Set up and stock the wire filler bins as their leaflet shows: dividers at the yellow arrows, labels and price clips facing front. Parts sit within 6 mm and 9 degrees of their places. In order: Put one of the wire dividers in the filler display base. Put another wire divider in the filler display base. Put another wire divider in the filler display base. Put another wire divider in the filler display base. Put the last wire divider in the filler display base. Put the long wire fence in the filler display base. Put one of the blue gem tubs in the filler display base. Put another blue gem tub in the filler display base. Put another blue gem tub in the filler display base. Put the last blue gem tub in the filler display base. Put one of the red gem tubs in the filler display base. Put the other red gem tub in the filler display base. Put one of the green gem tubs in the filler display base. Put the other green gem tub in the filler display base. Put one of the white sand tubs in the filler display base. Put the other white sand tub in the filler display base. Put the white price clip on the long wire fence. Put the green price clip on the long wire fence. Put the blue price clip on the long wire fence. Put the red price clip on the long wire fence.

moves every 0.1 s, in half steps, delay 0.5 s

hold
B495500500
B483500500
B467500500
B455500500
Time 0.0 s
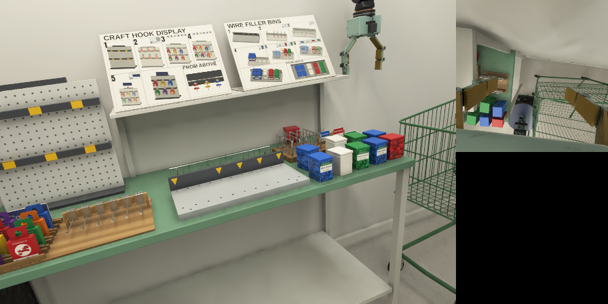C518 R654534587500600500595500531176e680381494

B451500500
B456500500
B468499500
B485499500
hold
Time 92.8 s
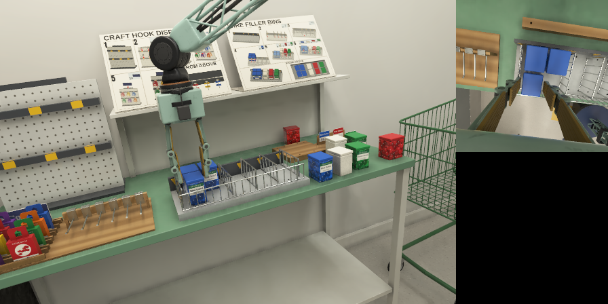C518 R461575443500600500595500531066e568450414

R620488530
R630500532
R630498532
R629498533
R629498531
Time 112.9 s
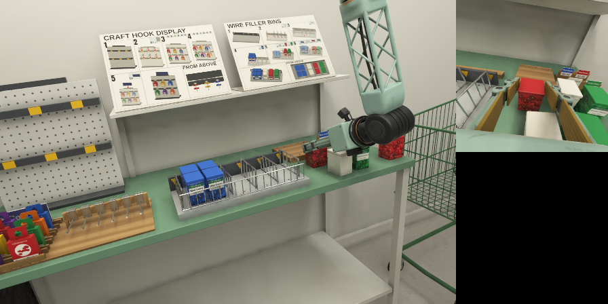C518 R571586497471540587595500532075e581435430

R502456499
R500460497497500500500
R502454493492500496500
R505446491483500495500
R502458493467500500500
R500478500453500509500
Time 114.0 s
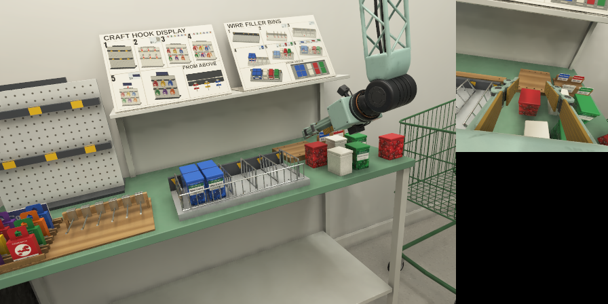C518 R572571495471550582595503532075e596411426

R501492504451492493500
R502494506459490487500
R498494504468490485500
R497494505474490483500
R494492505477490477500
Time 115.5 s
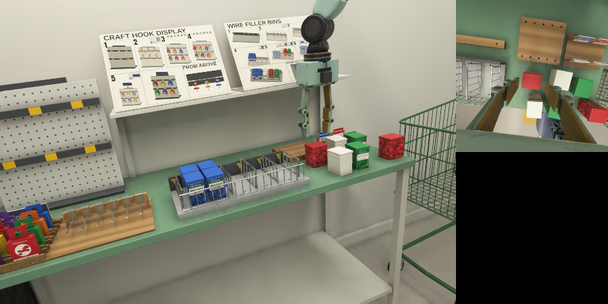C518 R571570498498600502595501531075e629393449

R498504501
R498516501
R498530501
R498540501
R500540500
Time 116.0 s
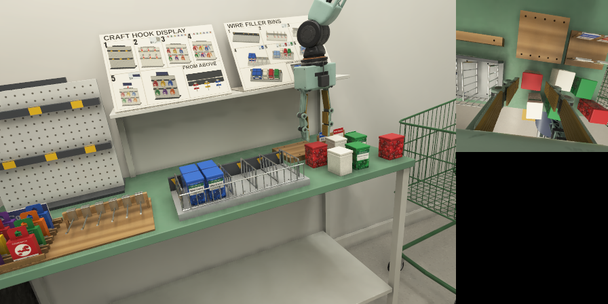C518 R571573498500600500595500532075e627396450

R500532500
R500520500
R500508500
hold
hold
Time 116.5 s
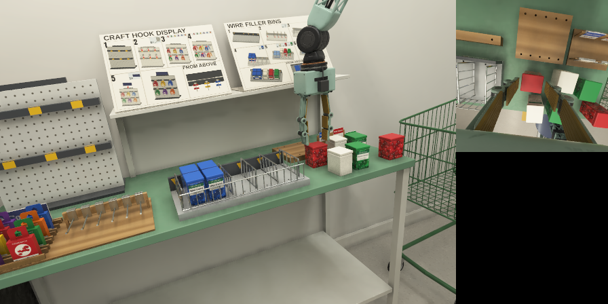C518 R571579498500600500595500532075e623400453

R500500500500502500476
R500500500
hold
hold
hold
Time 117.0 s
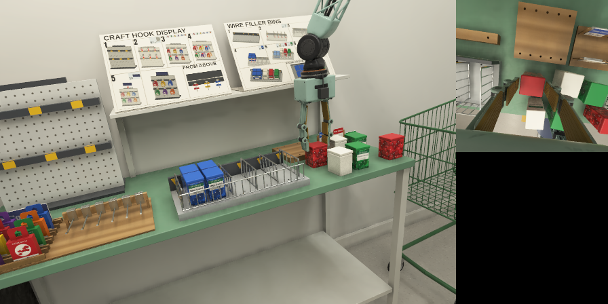C518 R571583498500600500595500532076e622402454

hold
R500488500
R500474500
R500458500
R500444500
R500418500
R493396498500504500500
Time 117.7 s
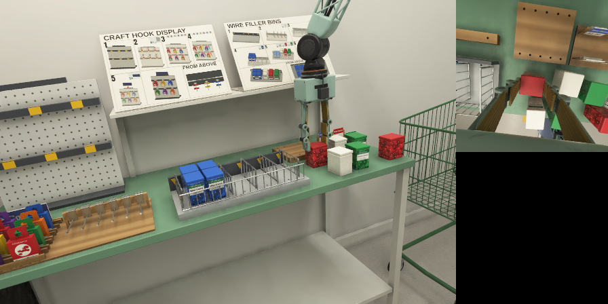C518 R571583498500600500595500531065e622402454

R468400489499522498500
R438424480499544498500
R412456473499562498500
R403478467500570500500
R399490466501572502500
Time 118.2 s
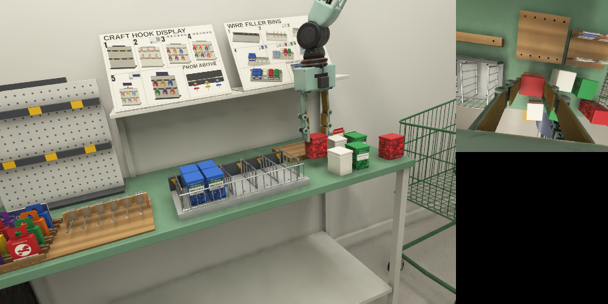C518 R571572498500600500595500531065e627395450

R401492466501570502500
R403490467501572504500
R400490467501572504500
R400490467501572504500
R400490467501570504500
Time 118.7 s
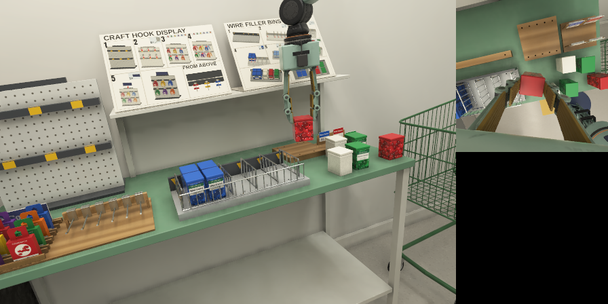C518 R555554493501600500599499490065e625391441

R405498468501570504500
R410510470501566504500
R434548478501548504500
R464582487501526504500
R488588497
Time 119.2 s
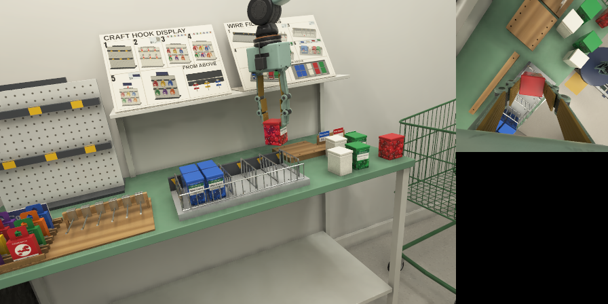C518 R529552484502600500573498431065e611400436

R500566500
R504538502500500503500
R503520500
R503506500
hold
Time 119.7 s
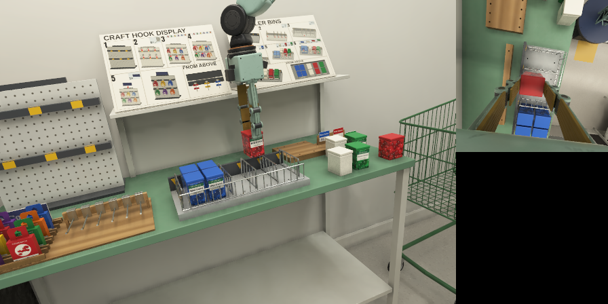C518 R510561478502600500532500405065e598412433

hold
R500498500
R500500500
R500510500
R500520500
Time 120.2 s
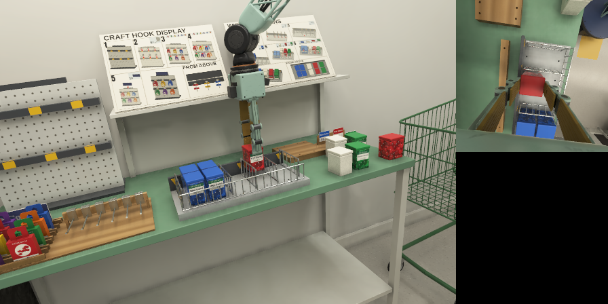C518 R510571478500600500531500405065e595417435

R500524500
R500524500
R500518500
R500512500
hold
hold
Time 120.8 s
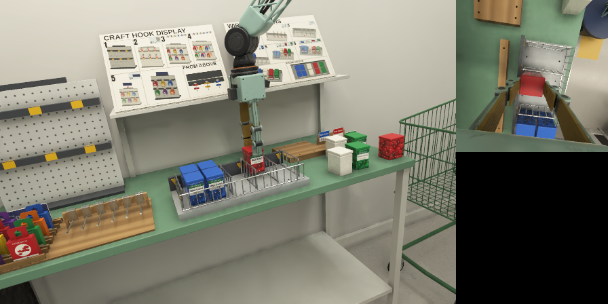C518 R510573478500600500531500405065e595418436

R500502500500500500510
hold
hold
hold
hold
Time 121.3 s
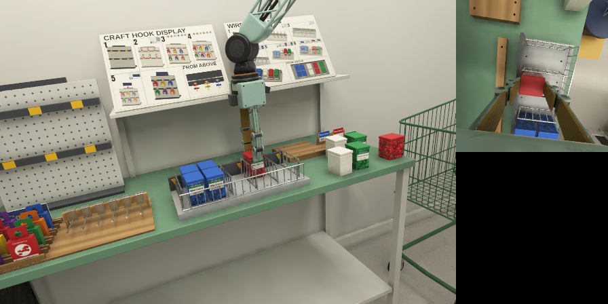C518 R510578478500600500531500405065e593420436

hold
R500486500
R500472500
R500460500500498500500
R506460501500496500492
R529462505500480500500
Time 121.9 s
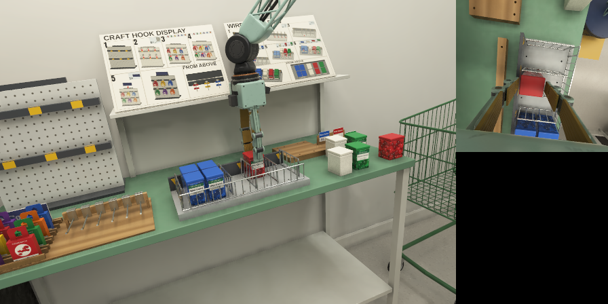C518 R510578478500600500531500405075e593420437

R559462510500460500500
R584474513500442500500
R597490513499432498500
R605500514500428497500
R606500515499428496500
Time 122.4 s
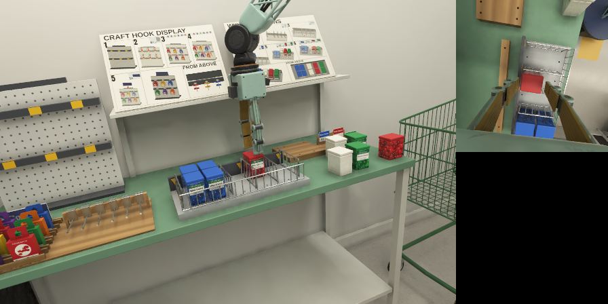C518 R511570478500600500534500406073e596416435

R606498515499428496500
R605500516499428496500
R606500515499428496500
R606498515499428496500
R606500515499428496500
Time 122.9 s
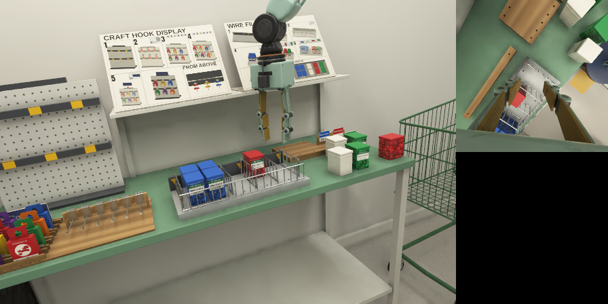C518 R537566481499600501583502444067e612400437

R605500514500428497500
R605500514500428497500
R606498515501430494500
R605500516501430494500
R601500514501430494500
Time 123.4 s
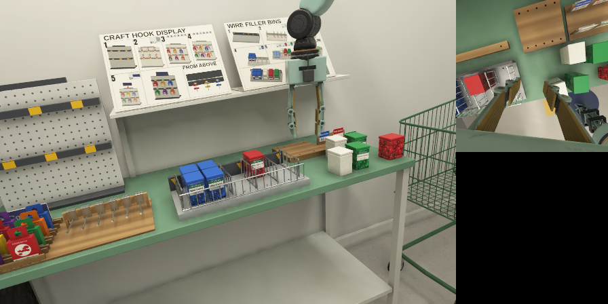C518 R562566485498600500600502500067e623392440

R601500514499430496500
R599500516500432497500
R601500514500432497500
R600500513502432496500
R600500513501432494500
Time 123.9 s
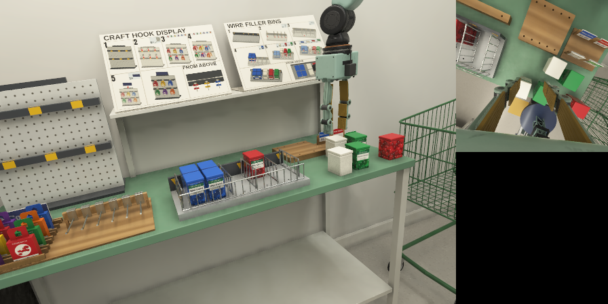C518 R589566489498600500580501560067e638384444

R601500514501432494500
R599502516502432496500
R595502514500434497500
R578514512499446496500
R556528509501462494500
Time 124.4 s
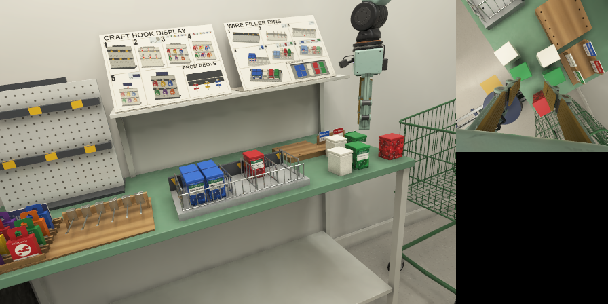C518 R615566492498600500529500596067e652379448

R528534503502480496500
R511526501502492496500
R501514502
hold
hold
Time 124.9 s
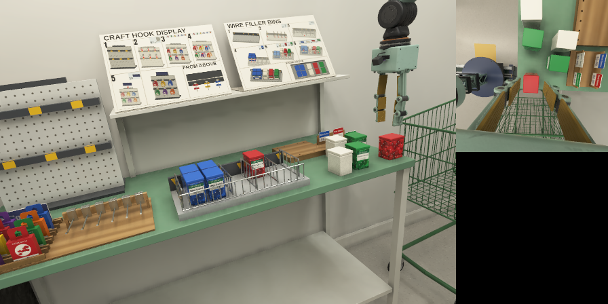C518 R638568496498600499474500597067e666376453

R500502500
R501516502500500500500
R501530502500498500500
R501540502
R500538500
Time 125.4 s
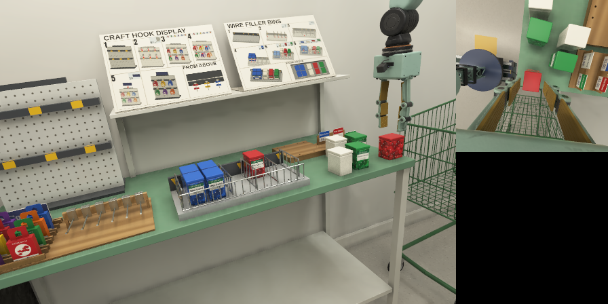C518 R640572496500600500468500595067e664379457

R500530500
R500518500
R502508499
R500504500
hold
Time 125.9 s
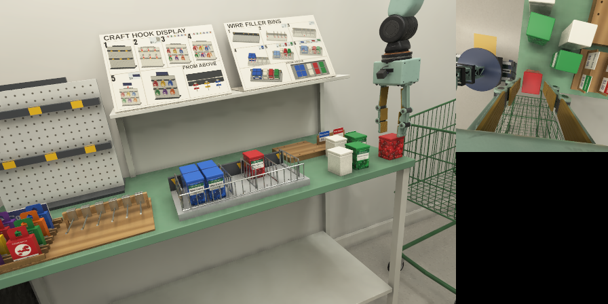C518 R641579496500600500468500595067e662383461

R500500500500500500475
hold
hold
hold
hold
